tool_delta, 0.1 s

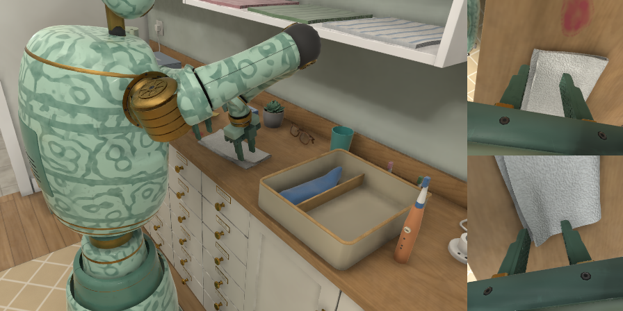R 57 555 1001, 18 97 17, 70 -25 67, 41. L -87 555 1137, 18 97 17, 70 -24 67, 41. Base. Camera 600, 2 49 87, 100 -3 0

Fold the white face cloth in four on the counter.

R499503485500500500503 L504503485500500500503
